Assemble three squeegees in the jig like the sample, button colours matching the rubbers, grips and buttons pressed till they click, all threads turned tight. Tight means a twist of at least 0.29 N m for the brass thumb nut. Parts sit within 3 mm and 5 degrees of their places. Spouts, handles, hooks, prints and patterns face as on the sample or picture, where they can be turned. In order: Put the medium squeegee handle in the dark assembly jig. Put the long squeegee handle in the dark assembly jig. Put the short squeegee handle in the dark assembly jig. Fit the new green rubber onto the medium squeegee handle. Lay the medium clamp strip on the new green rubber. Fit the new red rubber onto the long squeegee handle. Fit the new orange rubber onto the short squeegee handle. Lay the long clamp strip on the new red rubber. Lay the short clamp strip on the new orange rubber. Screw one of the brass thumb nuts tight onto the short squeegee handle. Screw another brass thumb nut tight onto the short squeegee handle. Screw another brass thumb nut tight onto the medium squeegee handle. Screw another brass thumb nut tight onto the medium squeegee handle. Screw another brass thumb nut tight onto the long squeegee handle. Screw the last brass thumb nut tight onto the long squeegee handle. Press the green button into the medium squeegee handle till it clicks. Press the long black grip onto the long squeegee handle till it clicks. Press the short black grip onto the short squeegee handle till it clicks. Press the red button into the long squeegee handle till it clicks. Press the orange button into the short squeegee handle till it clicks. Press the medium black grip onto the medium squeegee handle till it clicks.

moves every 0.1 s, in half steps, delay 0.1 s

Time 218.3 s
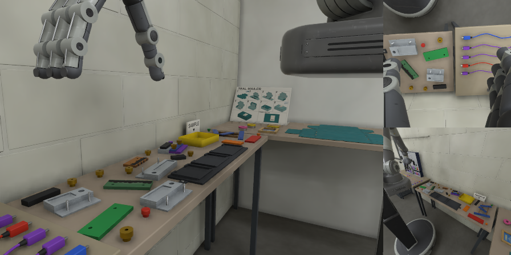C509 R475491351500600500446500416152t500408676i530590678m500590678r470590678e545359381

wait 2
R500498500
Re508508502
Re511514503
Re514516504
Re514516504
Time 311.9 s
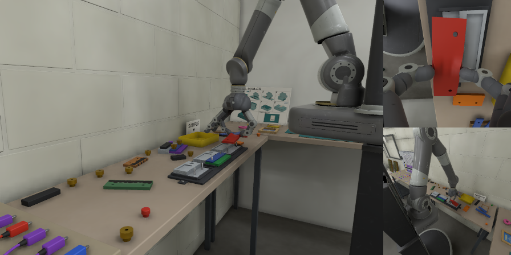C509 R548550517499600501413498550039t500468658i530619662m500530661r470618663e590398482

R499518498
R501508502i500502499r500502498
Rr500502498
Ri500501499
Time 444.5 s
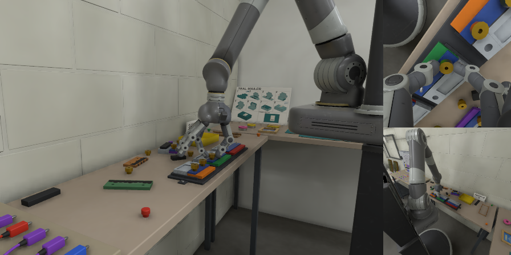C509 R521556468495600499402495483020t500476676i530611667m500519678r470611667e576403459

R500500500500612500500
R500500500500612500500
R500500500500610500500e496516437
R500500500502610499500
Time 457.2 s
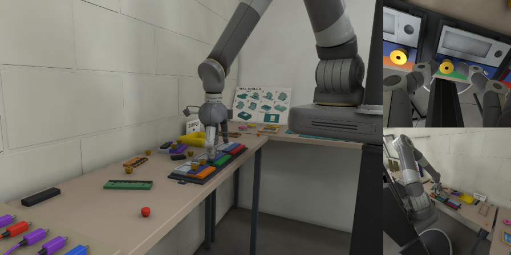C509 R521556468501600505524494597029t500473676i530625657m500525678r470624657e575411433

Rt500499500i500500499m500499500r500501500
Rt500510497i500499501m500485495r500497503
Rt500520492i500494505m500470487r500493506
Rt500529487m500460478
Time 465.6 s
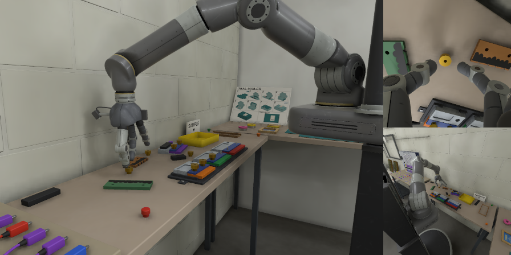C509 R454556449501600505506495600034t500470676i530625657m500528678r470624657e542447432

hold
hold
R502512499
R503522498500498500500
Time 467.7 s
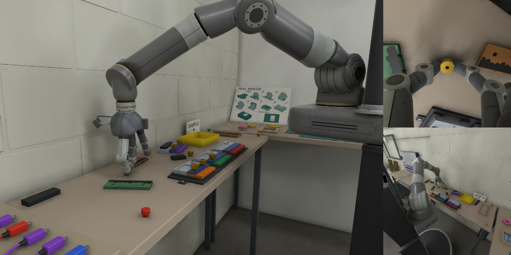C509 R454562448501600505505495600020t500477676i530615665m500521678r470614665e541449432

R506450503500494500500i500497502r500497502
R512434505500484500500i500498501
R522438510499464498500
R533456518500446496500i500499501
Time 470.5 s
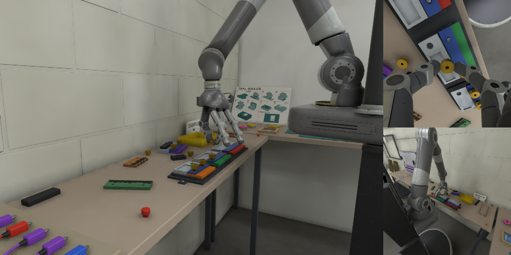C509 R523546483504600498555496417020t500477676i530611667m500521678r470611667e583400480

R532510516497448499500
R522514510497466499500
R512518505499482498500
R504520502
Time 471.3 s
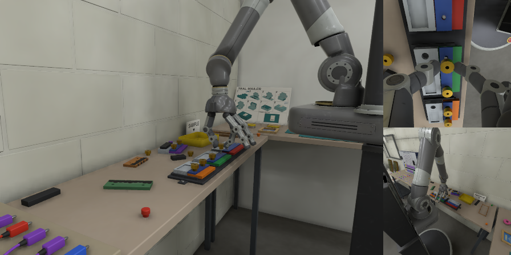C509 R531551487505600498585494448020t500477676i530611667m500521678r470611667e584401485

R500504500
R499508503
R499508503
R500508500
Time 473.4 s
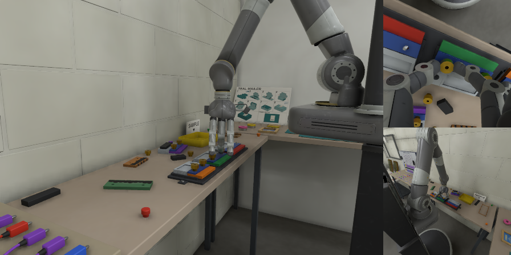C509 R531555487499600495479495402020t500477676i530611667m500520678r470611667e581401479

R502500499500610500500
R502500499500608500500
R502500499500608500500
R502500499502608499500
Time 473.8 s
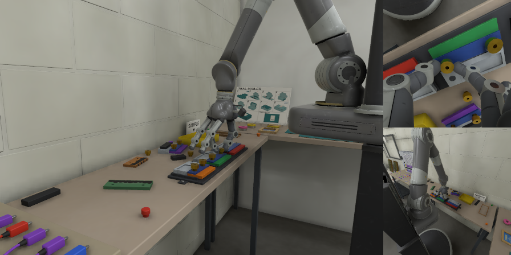C509 R531555487496600497413495452020t500477676i530611667m500520678r470611667e580401472

R502500499502608499500e492504449
R500500500500608500500
R500500500500608500500
R500500500502608499500
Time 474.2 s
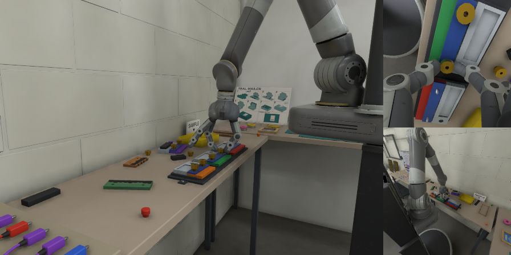C509 R531555487496600501406495532020t500477676i530611667m500520678r470611667e579401462

R499500498503610501500
R499500498503612501500e486520436
R500500500500612500500
R498500501500614500500
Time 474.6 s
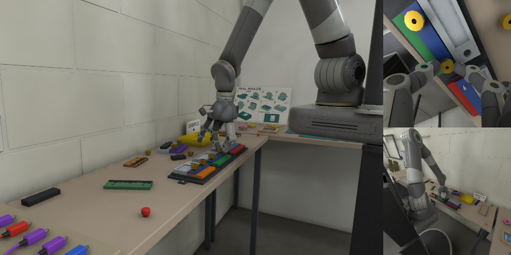C509 R531555487499600505462495593020t500477676i530611667m500520678r470611667e576404450

R498500501503614501500e480532433
R500500500503612501500
R500500500500612500500
R501500502500614500500e479546439
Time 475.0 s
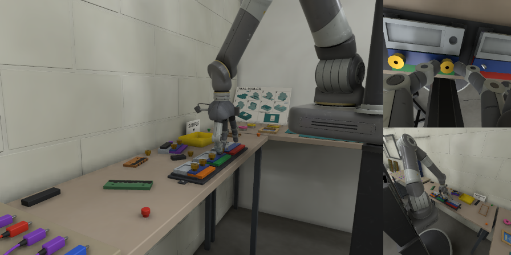C509 R531555487503600505547494588020t500477676i530611667m500520678r470611667e572411436

R501500502500614500500
R500500500502612499500
R501502502502612499500
R501500502500612500500
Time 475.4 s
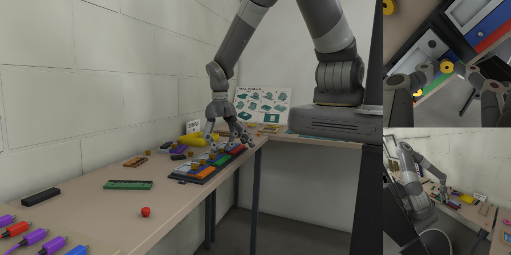C509 R531555487505600501595494530020t500477676i530611667m500520678r470611667e567422423

R501500502500612500500
R501502502500598500500
R503500501500572500500
R503500501500542500500
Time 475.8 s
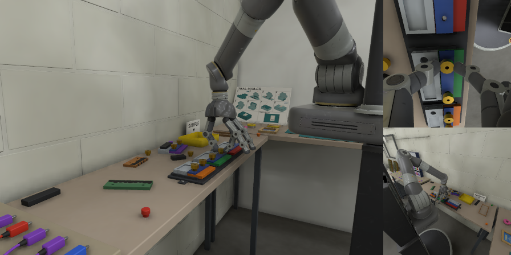C509 R531555487505600497581494441020t500477676i530611667m500520678r470611667e563433414

R501500502500516500500
hold
hold
hold
R502500499500494500500t500503499m500498499
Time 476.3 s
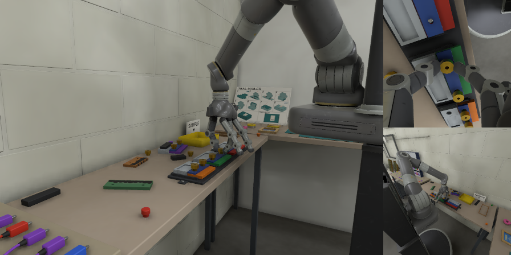C509 R531555487504600496568495427020t500477676i530611667m500520678r470611667e562435412

R502500499500484500500t500501500m500499500
R500500500500464500500t500499500m500501500
R501500502500444500500t500498500m500503500
R502500499500418500500t500496500m500504500
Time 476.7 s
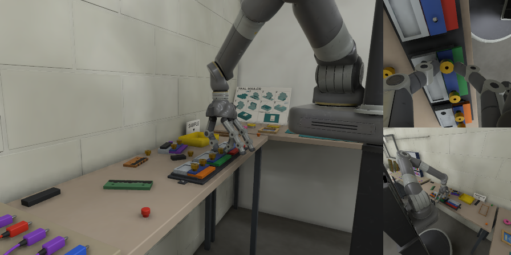C509 R531555487504600496574495433021t500476676i530611667m500520678r470611667e563433413

R502500499500398500500t500494500i500502499m500505500r500502499
R500500500500388500500i500508495m500505500r500508495
R500500500500388500500i500510493m500503500r500510493
R500500500500388500500t500499500i500509493r500509493
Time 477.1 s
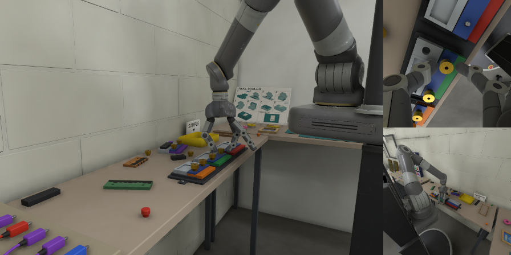C509 R531555487505600500600495505031t500471677i530614666m500526678r470614666e566423422

R500498500500388500500t500500499i500506495r500505495
R500498500500388500500i500504496r500504496
R500500500500388500500r500503497
R502500499500390500500
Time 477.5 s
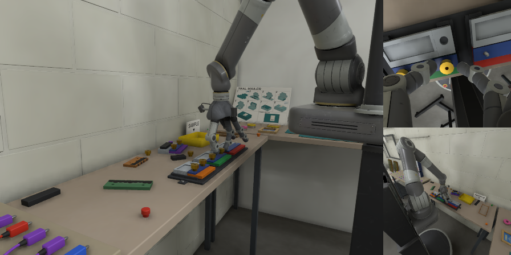C509 R531555487503600504560495580033t500470676i530623658m500527678r470620661e571413434

R502500499500390500500
R500498500499390498500i500501499r500505496
R501498502499390498500
R501500502500388500500r500503497
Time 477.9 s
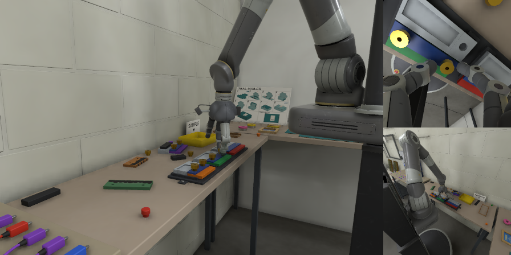C509 R531555487499600505478495597033t500470676i530624657m500527678r470622660e575406447

R501500502498388501500e512484553
R500500500497392499500
R500500500499394498500
R500500500500394500500
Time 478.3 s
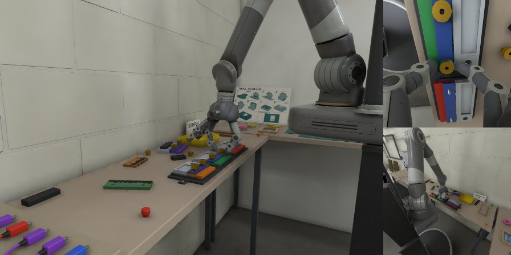C509 R531556487496600503412495547033t500470676i530625657m500527678r470625657e578402459

R500498500498394501500
R501498502498394501500
R501500502499394498500
R500500500499392498500
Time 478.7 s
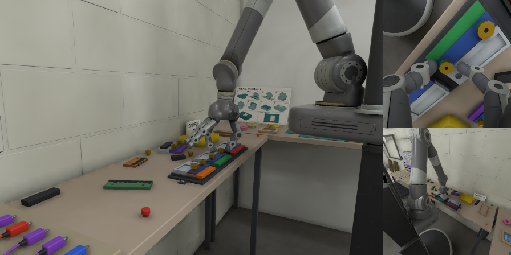C509 R531555487495600499406495467033t500470676i530625657m500527678r470625657e580401470

R500500500498390501500e502502531
R501500502498388501500
R500500500500388500500
R500500500499390498500
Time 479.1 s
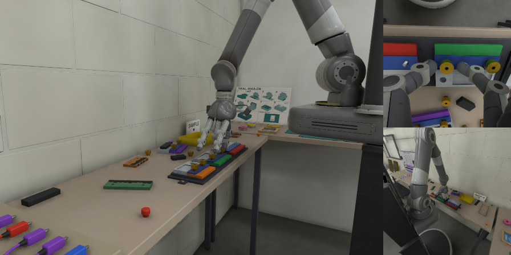C509 R531555487498600495453495412033t500470676i530625657m500527678r470625657e581401477

R500500500499388498500
R500500500500388500500
R499500498500390500500
R499500498500408500500e498504513
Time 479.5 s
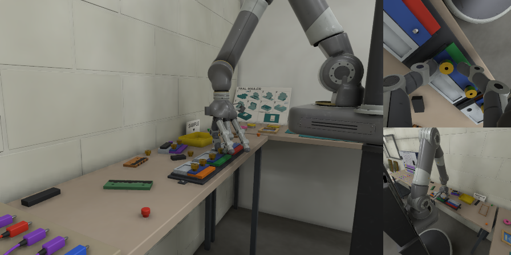C509 R531555487503600496547495412033t500470676i530625657m500527678r470625657e580402484

R498500501498432501500
R500500500500460500500
R501500502500486500500
hold
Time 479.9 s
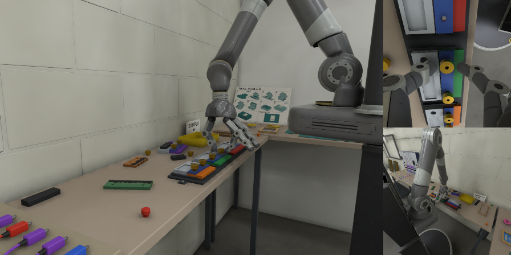C509 R531555487505600497585495447033t500470676i530625657m500527678r470625657e580403486

hold
Rt500505500m500494500
R502500499500504500500
R502500499500512500500m500494499
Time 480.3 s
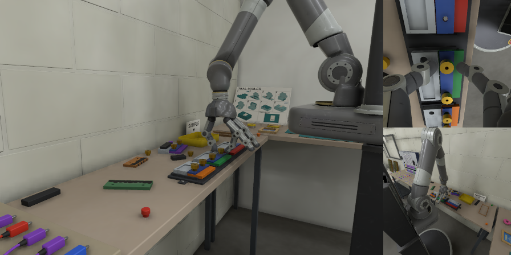C509 R531555487505600497586495449029t500472676i530625657m500525678r470625657e580403486

R500500500500520500500t500504500m500495499
R500500500500538500500t500501500m500498499
R500500500500558500500t500502499i500497503m500496499r500496504
R500500500500582500500i500495504r500493506
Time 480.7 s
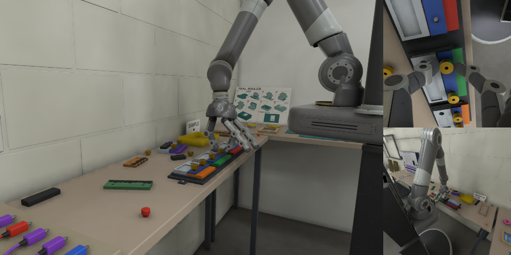C509 R531555487504600496572495431022t500475676i530624657m500520678r470625657e580403486

R500500500500602500500t500502499i500494505m500496499r500493506
R500500500500610500500i500493505e499496470
R501500502500612500500i500495504r500495504
R500500500502610499500i500495504
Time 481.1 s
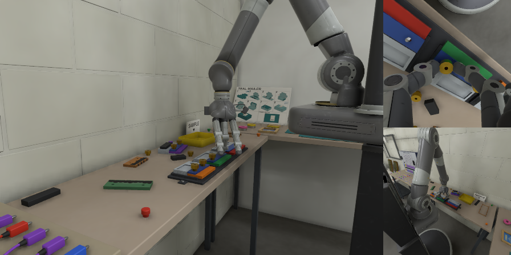C509 R531556487501600495513495401020t500475675i530618662m500519677r470618663e580402481

R503500501502610499500i500496503
R502500499500612500500i500495504
R502500499500612500500
R500500500500608500500r500499500
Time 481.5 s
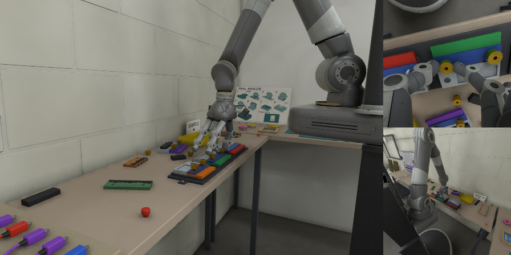C509 R531556487497600496426495433020t500476675i530612667m500519678r470614666e580401475

R502500499502606499500e495500455
R502500499502606499500r500498501
R500500500501606502500r500497502
R501500502501608502500
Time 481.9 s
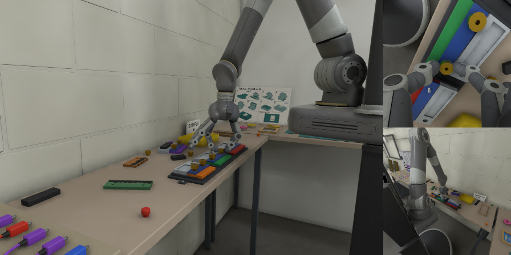C509 R531556487496600500400496499021t500476675i530611668m500520678r470613666e579401466

R502500499502610499500
R501502497502610499500e486514439
R500502500500610500500
R500500500500612500500
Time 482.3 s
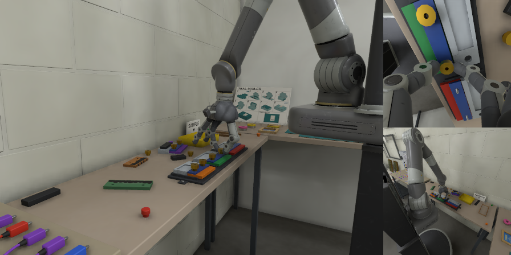C509 R531556487497600504441495581021t500476675i530611668m500520678r470610668e577403455

R502500499500612500500e484526436
R502502499502610499500
R502502499502610499500
R500500500500612500500
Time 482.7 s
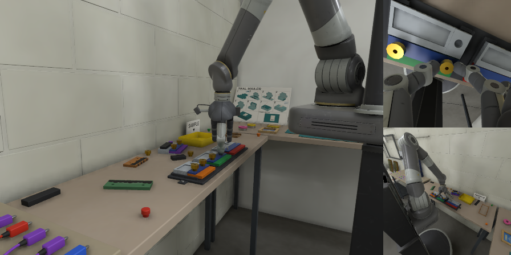C509 R531556487502600505524495597021t500476675i530611668m500520678r470610668e573409441

R500500500500612500500
R500502500502610499500
R500502500503610501500m500496499
R500500500501610502500
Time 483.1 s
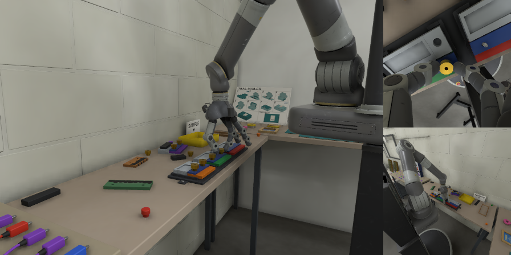C509 R531556487505600503584494554020t500476675i530611668m500519678r470610668e569417428

R500500500500610500500
R501502502500612500500
R500502500500610500500
R501500502500590500500
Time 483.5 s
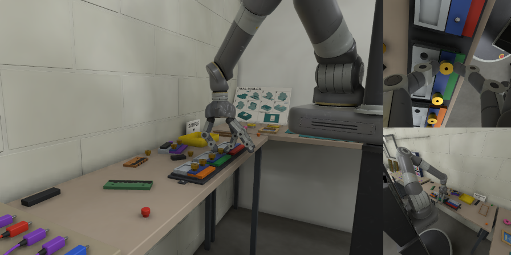C509 R531556487505600498592495461020t500476675i530611668m500519678r470610668e565428418

R501500502500566500500
R501500502500538500500
hold
hold
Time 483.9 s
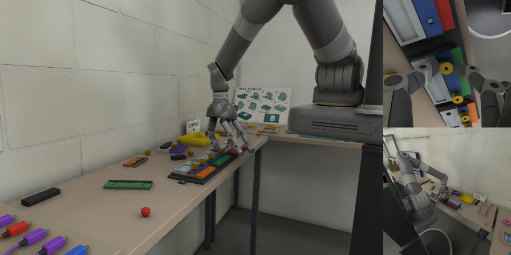C509 R531556487504600496568495426020t500475675i530611668m500519678r470610668e562435412

R500500500500492500500
R500500500500484500500t500501500m500499500
R500500500500466500500t500499500m500501500
R500500500500442500500t500498500m500502500
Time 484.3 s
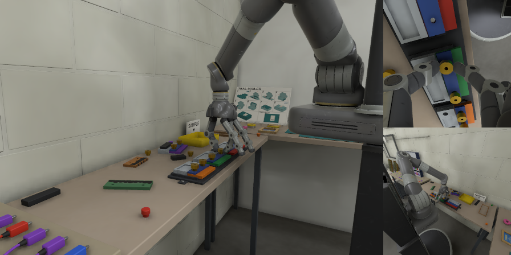C509 R531556487504600497574495433021t500475675i530611668m500519678r470610668e562435413

R502500499500416500500t500496500m500503500
R500500500500398500500t500496500m500504500
R500500500500390500500
R500500500500388500500t500499500i500504497m500504500r500504497
